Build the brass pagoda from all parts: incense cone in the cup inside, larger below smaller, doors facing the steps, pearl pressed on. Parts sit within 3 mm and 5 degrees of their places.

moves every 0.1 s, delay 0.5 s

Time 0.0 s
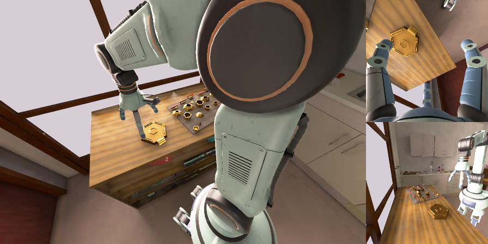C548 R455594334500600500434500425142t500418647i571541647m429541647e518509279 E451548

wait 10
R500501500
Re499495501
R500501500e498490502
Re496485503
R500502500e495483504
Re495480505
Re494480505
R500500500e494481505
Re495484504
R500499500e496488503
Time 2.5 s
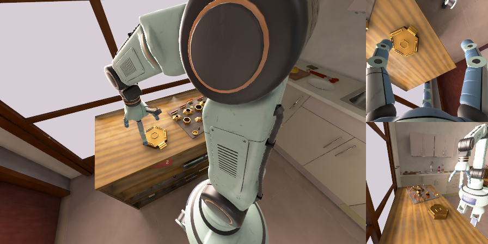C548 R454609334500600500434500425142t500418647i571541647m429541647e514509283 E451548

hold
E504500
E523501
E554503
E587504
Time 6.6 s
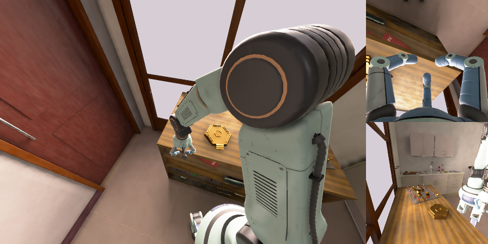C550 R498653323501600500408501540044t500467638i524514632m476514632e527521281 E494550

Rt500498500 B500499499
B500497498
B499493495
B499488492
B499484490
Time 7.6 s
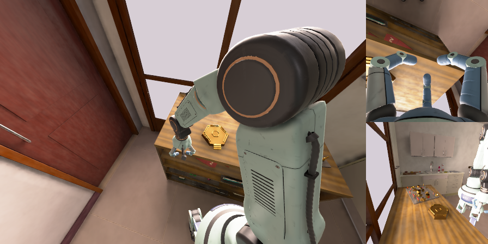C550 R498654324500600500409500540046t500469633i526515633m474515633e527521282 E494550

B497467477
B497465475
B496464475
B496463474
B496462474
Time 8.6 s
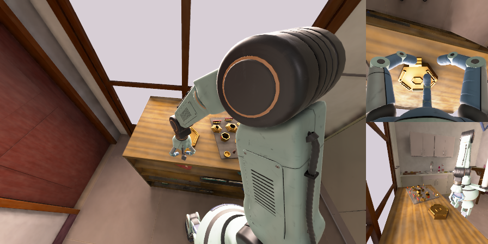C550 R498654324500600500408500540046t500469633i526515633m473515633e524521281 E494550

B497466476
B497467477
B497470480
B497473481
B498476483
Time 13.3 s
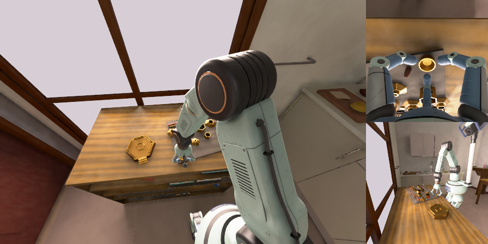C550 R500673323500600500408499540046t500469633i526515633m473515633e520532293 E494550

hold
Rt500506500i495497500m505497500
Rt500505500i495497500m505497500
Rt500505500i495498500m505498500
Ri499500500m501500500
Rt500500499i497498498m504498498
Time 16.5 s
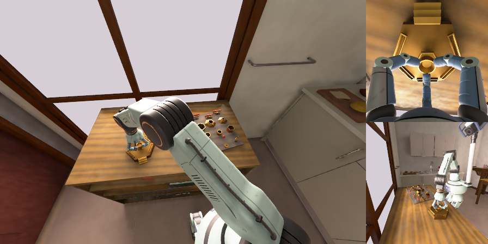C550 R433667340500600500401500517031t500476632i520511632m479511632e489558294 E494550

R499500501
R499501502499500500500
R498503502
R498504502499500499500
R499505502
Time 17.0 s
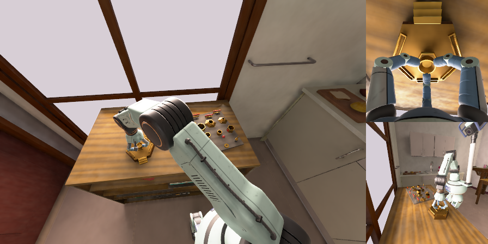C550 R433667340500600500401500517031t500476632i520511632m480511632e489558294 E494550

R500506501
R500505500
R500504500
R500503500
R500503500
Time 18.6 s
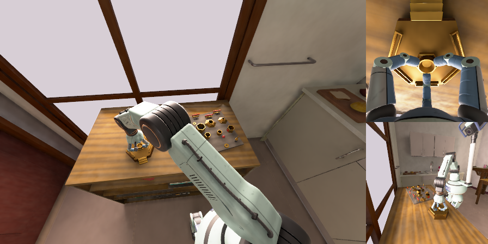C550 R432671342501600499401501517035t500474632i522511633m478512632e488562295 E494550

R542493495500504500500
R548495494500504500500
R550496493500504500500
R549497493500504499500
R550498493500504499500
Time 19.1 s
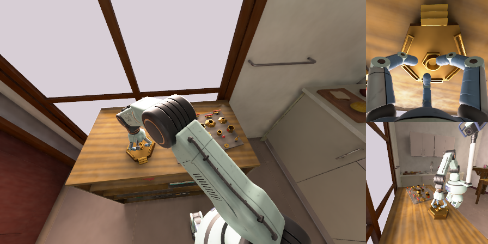C550 R440666341500600499402500520042t500471632i525514632m475514632e493553294 E494550

R549500494500505499500
R549500494500505500500
R550500494500504500500
R550501493500504499500
R549502493500504499500
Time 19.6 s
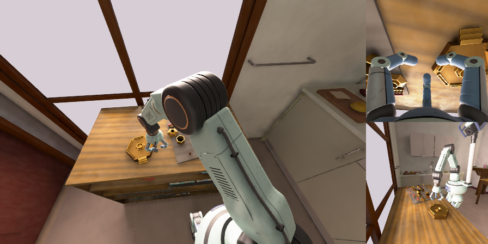C550 R467664337500600500404500527042t500471632i525514632m475514632e507539293 E494550

R548502494500504499500
R544502495500504499500
R538502495500504500500
R524502497
R512502499500501499500
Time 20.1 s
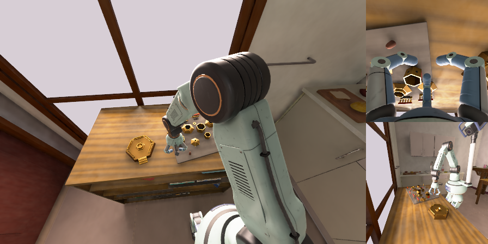C550 R494665333500600500406500535042t500471632i525514632m475514632e521530292 E494550

R504503499
R501504500
R500503500
hold
R499501500
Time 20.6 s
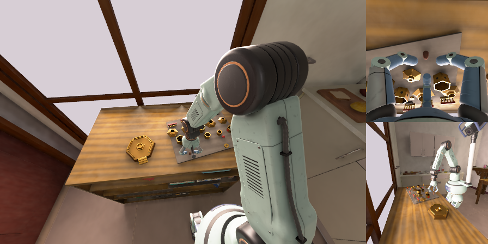C550 R510666331500600500408500540042t500471632i525514632m475514632e528527292 E494550

hold
hold
hold
R500503499t500505500i496498500m509495500
R500505498
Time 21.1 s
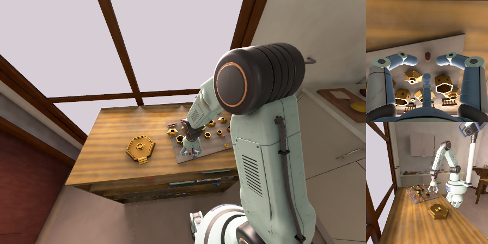C550 R511667331500600500408500540042t500471632i525514632m475514632e528528293 E494550

R499507498t500505500i496498500m504498500
R499507499t500503501i496498500m503498500
R500507499i496498500
R500507500t500498500i499500500m501500500
R500506500t500501498i497498498m504498498
R500505500t500504500i498499500m501500500
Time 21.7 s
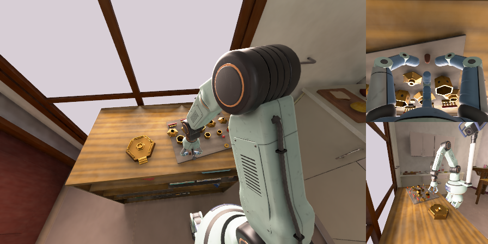C550 R510669330500600500408500540031t500476632i522512632m482511633e527529294 E494550

R500504500t500503500i497498499m503498499
R500503500t500504498i494497497m505497497
Rt500501500i499499500m501499500
Rt500503499i497498499m503498499
Rt500500501i503501502m496502502
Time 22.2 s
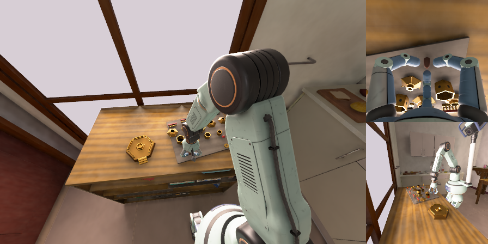C550 R510672330500600500408500540025t500478632i518510632m484509632e526532296 E494550

Rt500500501
Rt500504501i498499502m503499502
Rm503498501
Rt500505500m504498500
Rt500504500i495498500m505497500
Rt500504500i495497500
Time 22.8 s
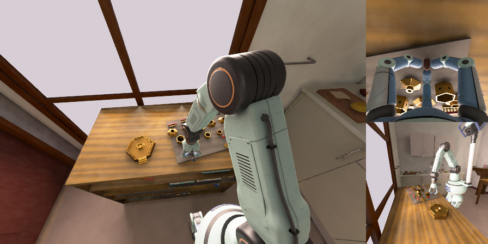C550 R510673330500600500408500540019t500481632i515508631m486508631e526532297 E494550

Rt500504500m504497500
Rt500500499i499499498m501499498
Rt500502498i496498496m504498496
Rt500502497m505498495
R500497500m505498497
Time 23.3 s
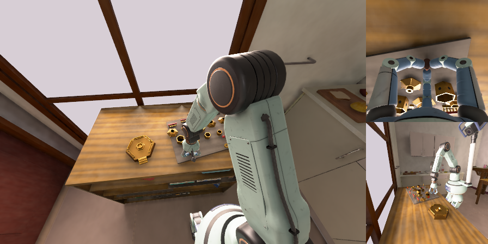C550 R510673330500600500408500540010t500487632i512507633m489506633e526532297 E494550

R499492500
R497489500t500502499m504498498
R492488501
R479487503
R466488505499500500500
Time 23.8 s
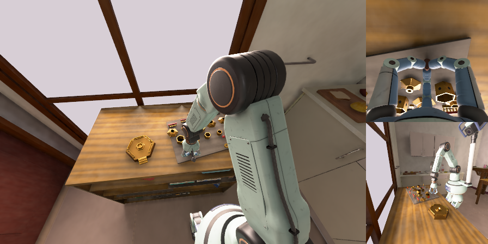C550 R510673330500600500408500540008t500488632i511506632m490505632e526532297 E494550

R455490506
R449492507
R447494507
R446496507
R446497507
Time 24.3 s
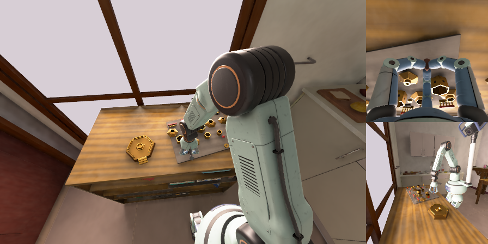C550 R504667331500600500408500540008t500488632i511506632m490505632e524529293 E494550

R447498507
R447499507
R447500507
R447500507
R447500507
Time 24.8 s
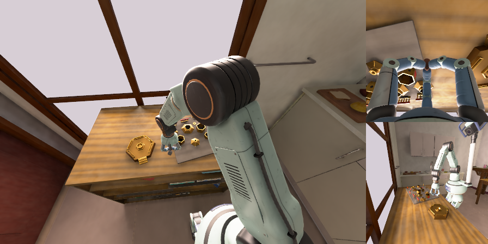C550 R476663335501600500408501540008t500488632i511506632m490505632e510536292 E494550

R453500506
R461501505501500501500
R475501504
R487500502
R495501501
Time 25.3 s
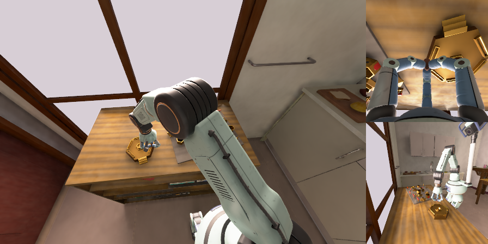C550 R450663338501600499408501540008t500488632i511506632m490505632e499546293 E494550

R499503500
R500503500
R500502500
hold
hold
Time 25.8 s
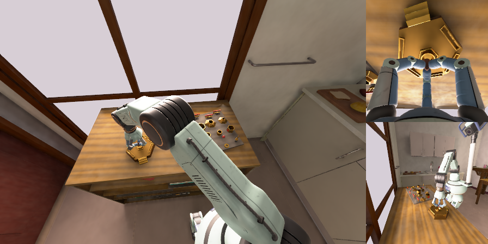C550 R432663341500600500408500540008t500488632i511506632m490505632e490556293 E494550

hold
R500503501
R501506502500500501500
R501507502
R500507502500500501500
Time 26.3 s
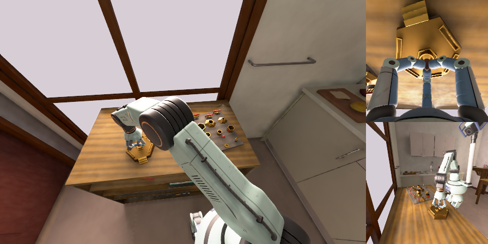C550 R432664341500600500408500540008t500488632i511506632m490505632e489557293 E494550

R500507501
R500506500
R500505500
R500504500
hold
hold
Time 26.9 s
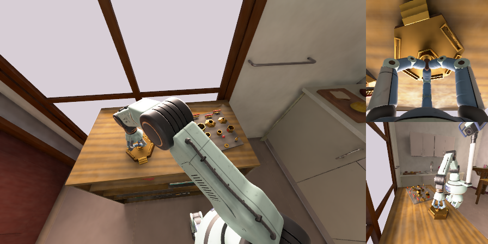C550 R432667342499600500408499540008t500488632i511506632m490505632e489559294 E494550

hold
Rt500501500i498499499m502499499
R500499500t500501500i499500500m501500500
R500498500t500498500i502501500m498501500
R500497500t500496500i504502500m496502500
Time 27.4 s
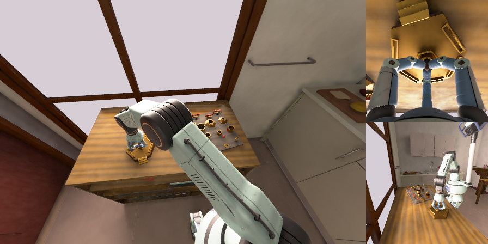C550 R432669342499600500408499540008t500488632i511506632m490505632e489560295 E494550

R500493500t500492500i506504499m493504499
R502488501500501500500t500494500
R509485505500505500500i504502500m496503500
R518486510500509500500
R530489517500514500500
R540492522500519500500
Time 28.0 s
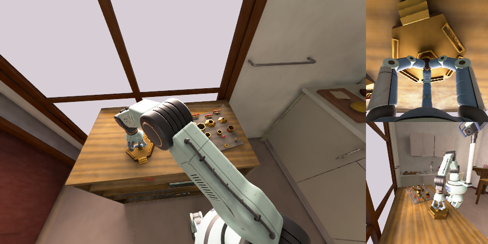C550 R432668342499600500408499540012t500486632i512507633m489506633e489559295 E494550

R546494526500522500500
R548496527499523499500
R548497527499523499500
R547499526500522499500
R548500526500522499500
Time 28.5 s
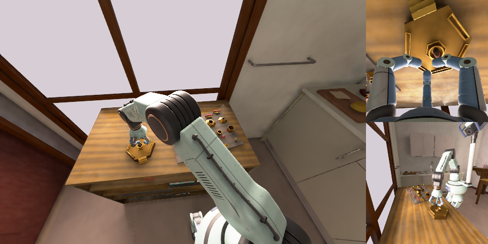C550 R442661347498600501416498555024t500480632i518510632m483510632e497551297 E494550

R548501526500523500500
R547501526500523500500
R547502526500523499500
R547502527500522499500
R548503527500522499500
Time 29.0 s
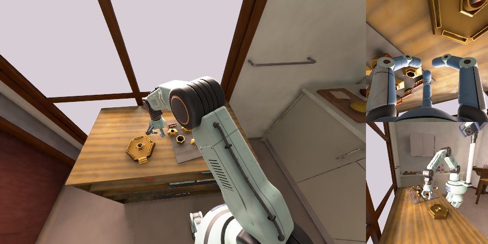C550 R468660361499600500447499585024t500480632i518510632m483510632e510548303 E494550

R548503527500523500500
R547503526500523500500
R547503526500522499500
R548504526500522499500
R548503527500523499500
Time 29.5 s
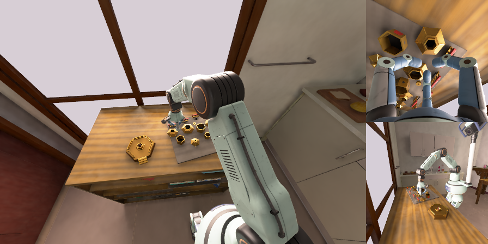C550 R494660376499600500487500599024t500480632i518510632m483510632e523549311 E494550

R548503526500523499500
R548503526501523500500
R546503526501522500500
R542503523500520499500
R535503519500516499500
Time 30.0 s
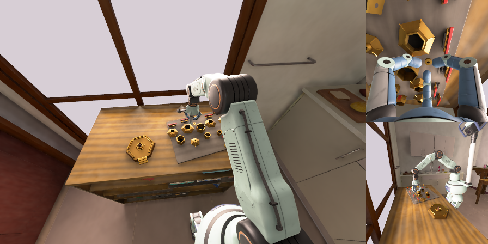C550 R520662390500600500529501596024t500480632i518510632m483510632e536556318 E494550

R522502513501511499500
R511502507501506500500
R504502502500502500500
R501503501
R500503500
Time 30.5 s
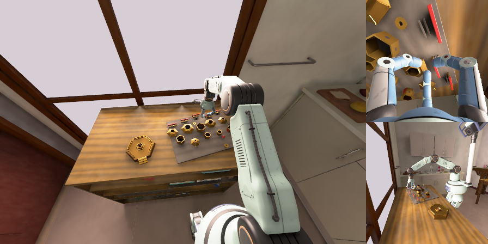C550 R545664403500600499565501576024t500480632i518510632m483510632e547567324 E494550

R500502500
hold
hold
R500501499
R501503499
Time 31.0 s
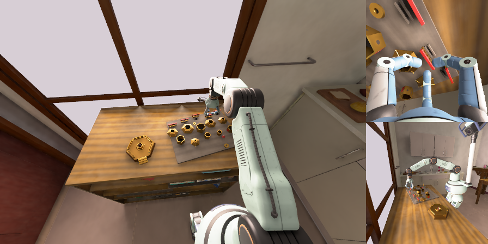C550 R550665406500600500571500571024t500480632i518510632m483510632e549570326 E494550

R502506499
R502509498
R501511498
R501510499
R500509500
R500506500
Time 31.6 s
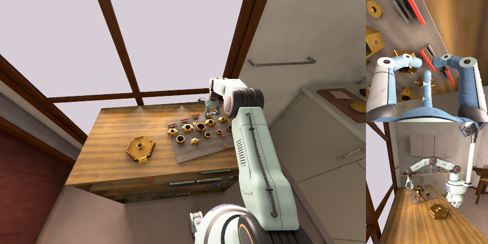C550 R550667406500600500571500571024t500480632i518510632m483510632e549570326 E494550

R500503500
R500501500500501500500
hold
hold
Rt500505500i496498500m504498500
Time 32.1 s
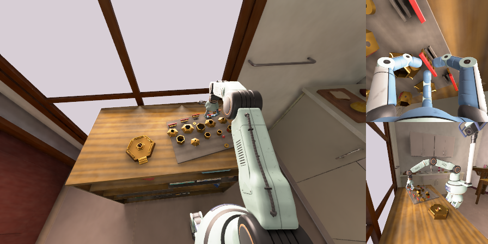C550 R550671405500600500571500571024t500480632i518510632m483510632e549573326 E494550

hold
Rm504497500
Rt500504500i496498500m504497500
Ri496498500m504497500
Rt500503500i496498500m504498500
Rt500504500i500500501m504498500
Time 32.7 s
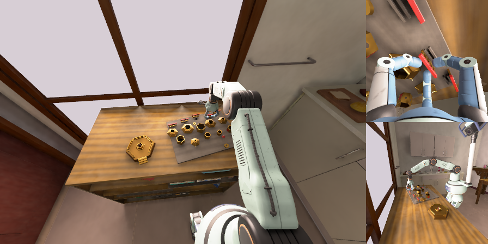C550 R550672405500600500571500570023t500481632i517510632m483510632e549573327 E494550

Rt500499500i499500499m501500499
Rt500502498i494497496m505497496
Rt500505495i489494492m509495492
Rt500509494i486492490m512493490
Rm511495492
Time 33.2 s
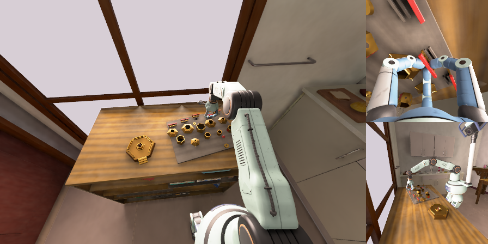C550 R550672405500600500571500570010t500487632i512507633m489506633e549573326 E494550

R500499500
R497495498500499500500t500506497m510498495
R493490495500497500500
R483486489500494500500i487492490
R473485482500491500500m510498494
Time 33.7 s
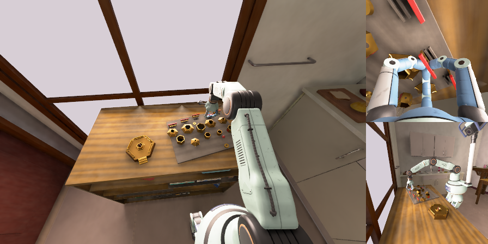C550 R550672405500600500571500570005t500490630i510506632m492502630e549573326 E494550

R465486476500489500500
R460489472500487500500
R458491471500486501500
R457493471500486501500
R457495471499486501500m511499493
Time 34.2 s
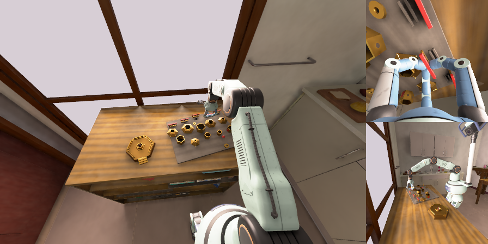C550 R545667402500600500567500575004t500491630i510506632m493502630e546564323 E494550

R458496471499486500500
R457497471500486500500
R457498471500486501500
R458500471500486501500
R458501471500486501500m511500494
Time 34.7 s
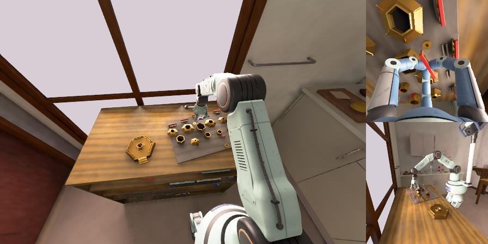C550 R523662387500600501546500589003t500491630i510506632m493502630e535550315 E494550

R458500471500486501500
R457501471500486501500
R457502471500486500500
R458502472500486501500
R457501471500486501500
